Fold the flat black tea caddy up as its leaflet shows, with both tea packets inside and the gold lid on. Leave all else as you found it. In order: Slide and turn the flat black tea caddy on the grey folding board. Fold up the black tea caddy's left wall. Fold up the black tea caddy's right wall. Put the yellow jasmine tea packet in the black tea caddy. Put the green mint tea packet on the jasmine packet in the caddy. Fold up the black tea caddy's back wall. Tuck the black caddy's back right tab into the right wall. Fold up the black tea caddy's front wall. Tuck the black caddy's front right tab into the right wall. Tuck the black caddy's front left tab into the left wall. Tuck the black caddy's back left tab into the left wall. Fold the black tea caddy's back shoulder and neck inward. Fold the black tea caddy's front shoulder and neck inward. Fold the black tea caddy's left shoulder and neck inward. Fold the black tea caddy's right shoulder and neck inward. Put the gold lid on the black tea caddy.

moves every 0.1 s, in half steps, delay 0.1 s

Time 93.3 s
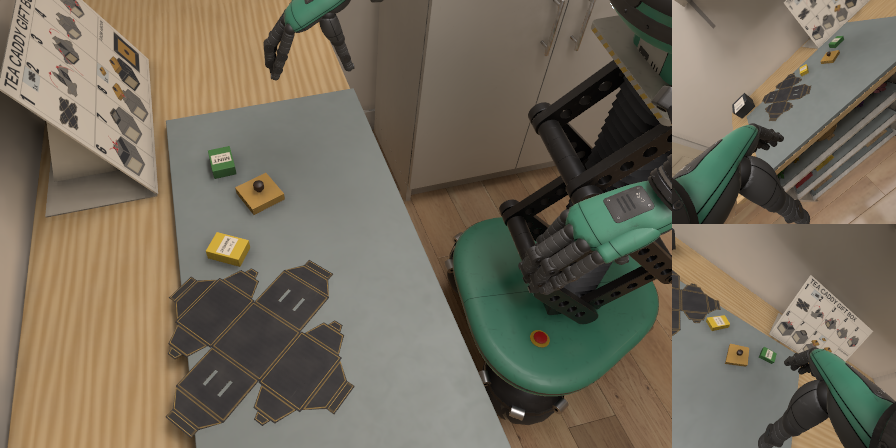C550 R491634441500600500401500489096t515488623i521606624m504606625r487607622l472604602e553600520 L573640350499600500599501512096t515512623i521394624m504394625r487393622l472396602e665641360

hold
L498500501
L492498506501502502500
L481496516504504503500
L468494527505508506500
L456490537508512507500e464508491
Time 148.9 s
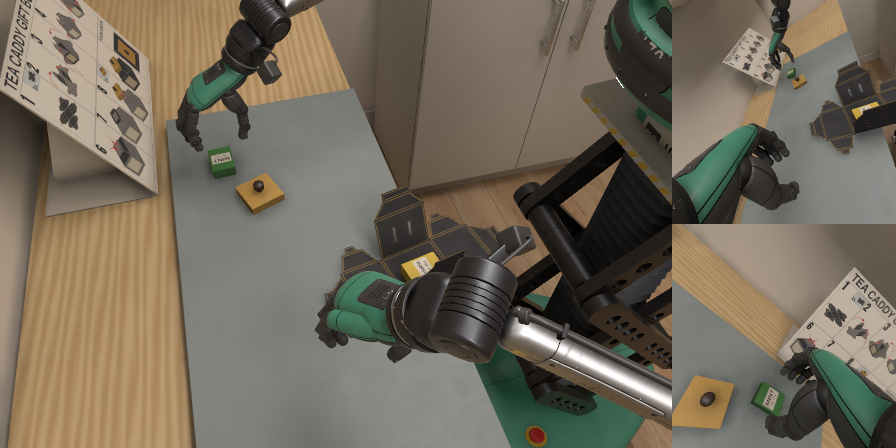C550 R451660431500600500404500472061t515509624i521584626m504584625r487585622l473583611e543604488 L512642328500600500572500430038t515479625i521427625m504426625r488426621l472424609e604612281

R502498499
hold
R500504500
R496524497
R494544496
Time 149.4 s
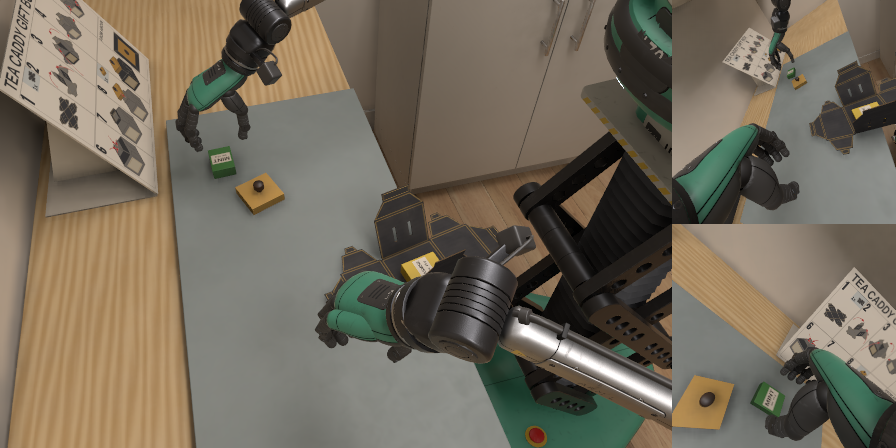C550 R451662431500600500404500472061t515509624i521584626m504584625r487585622l473583611e543604487 L512642328500600500572500430038t515479625i521427625m504426625r488426621l472424609e604612282

R494552496
R496548497
R499544498
R502538499
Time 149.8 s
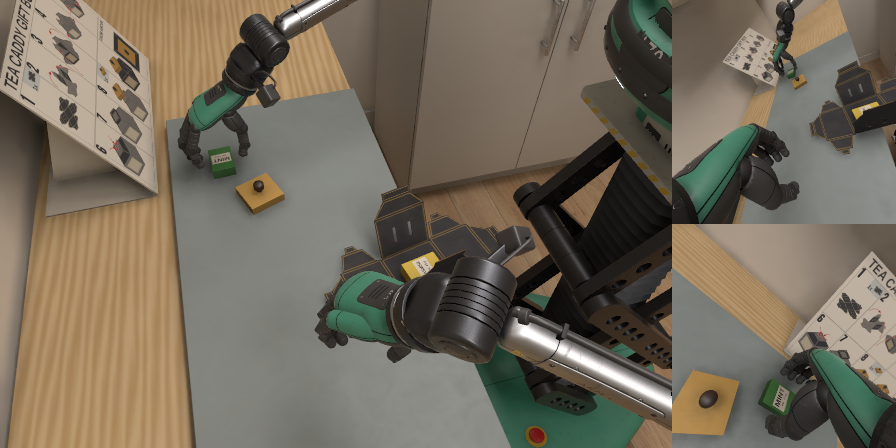C550 R450672430500600500404500472061t515509624i521584626m504584625r487585622l473583611e543608484 L512642328500600500572500430038t515479625i521427625m504426625r488426621l472424609e604612282

R500524500
R502510499
hold
Rt500504500i500498500m500497500r500497500l499505498
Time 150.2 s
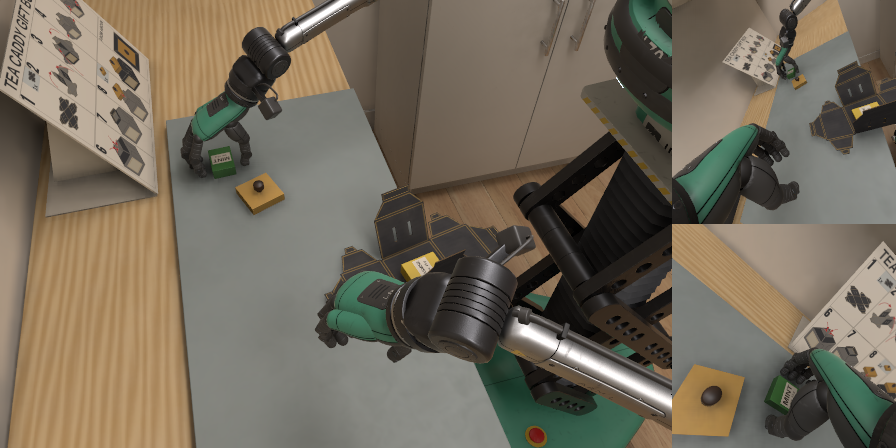C550 R450675430500600500404500472061t515509624i521584626m504584625r487585622l473583611e543609483 L512642328500600500572500430038t515479625i521427625m504426625r488426621l472424609e604612282

Rt500509500i500493500m500492500r500492500l499499498
Rt500513500i500489500m500488500r500488500l499495498
Rt500512500i500489500m500488500r500488500
Rt500502500i500499500m500499500r500495500l500493499
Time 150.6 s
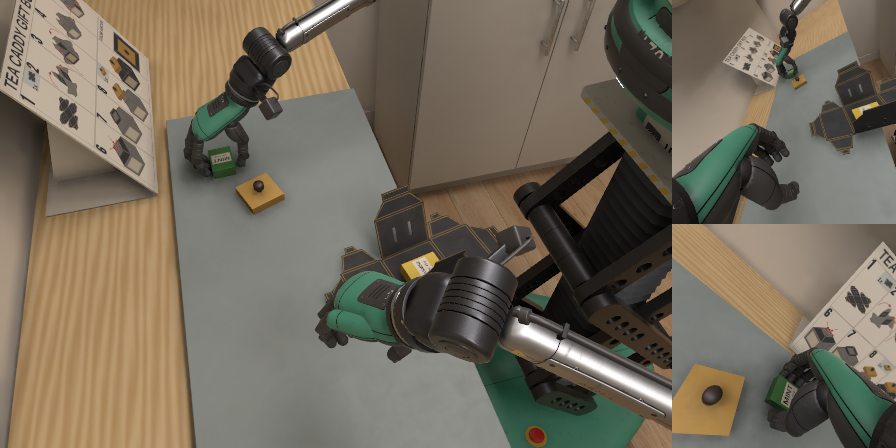C550 R450675430500600500404500472039t515520624i521574626m504573625r487574622l472579609e543609483 L512642328500600500572500430038t515479625i521427625m504426625r488426621l472424609e604612282

Rt500505499i500498499m500499499r500496500l500493500
Rt501510498i500496499m500499499r500499500
Rr500498499
Rt500510498i500494499m500497499r500497499l500498500
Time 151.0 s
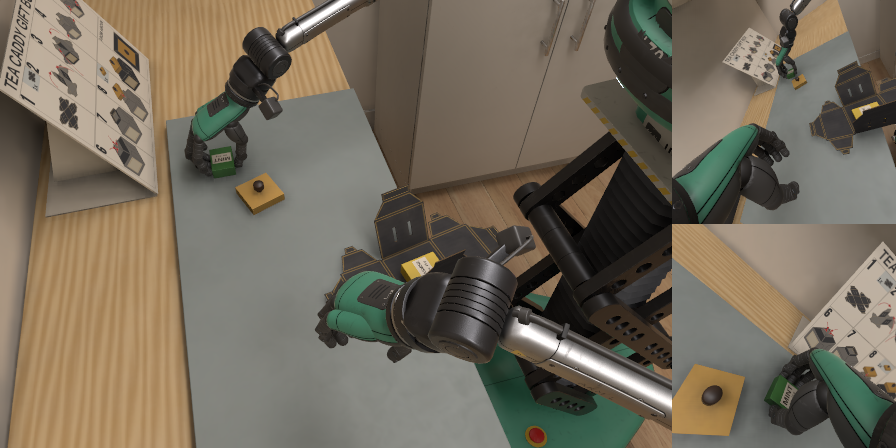C550 R450675430500600500404500472037t516522624i521574625m504573625r487572622l472572609e543609483 L512642328500600500572500430038t515479625i521427625m504426625r488426621l472424609e604612282

Rm500496499l500498500
Rr500498500
Rm500497500
hold
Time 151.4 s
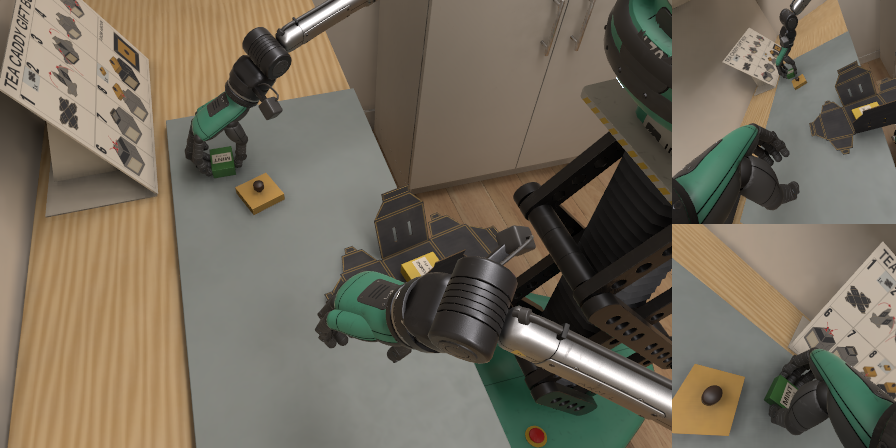C550 R450675430500600500404500472036t516522624i521573625m504573625r487572622l472570609e543609483 L512642328500600500572500430038t515479625i521427625m504426625r488426621l472424609e604612282

R502494499
R508462494e498480514
R520428486
R544410467
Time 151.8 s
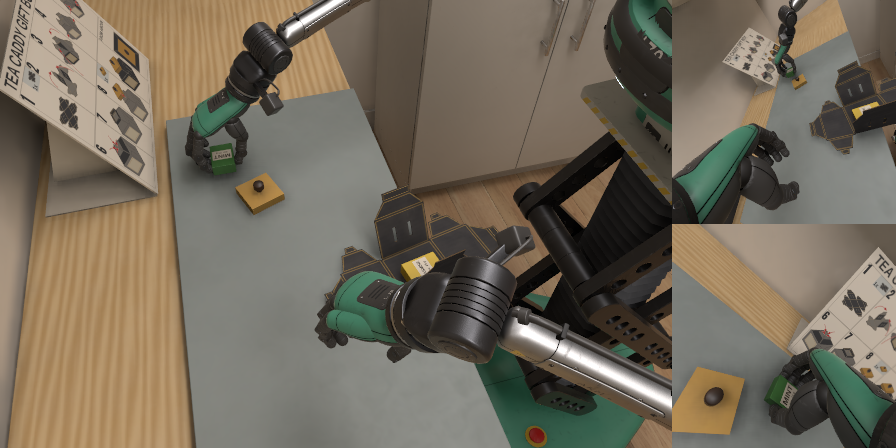C550 R451668429499600500404499472036t516522624i521573625m504573625r487572622l472570609e543606486 L511642327500600500572500430038t515479625i521427625m504426625r488426621l472424609e604612282

R569412451
R580414441
R584418439501500497500
R588426435501498497500
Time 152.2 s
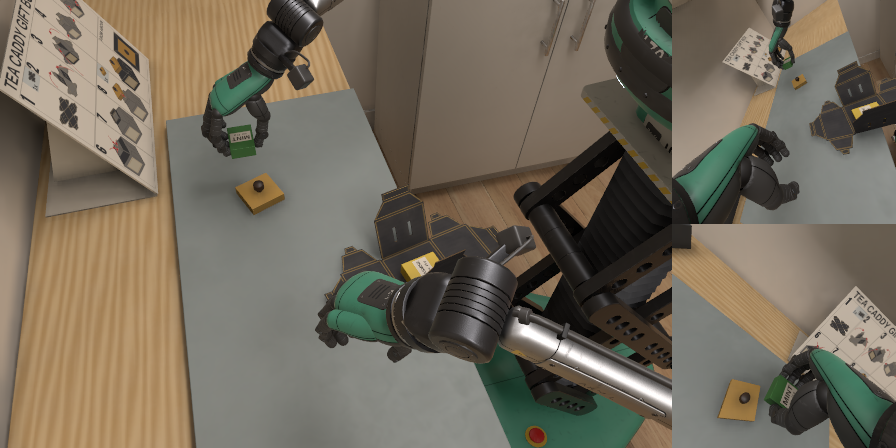C550 R466651418499600500404499472036t516522624i521573625m504573625r487572622l472570609e545602491 L512642328500600500572500430038t515479625i521427625m504426625r488426621l472424609e604612282

R594436432
R599452429499496498500e492494493
R602466426499494498500
R605484422501492497500
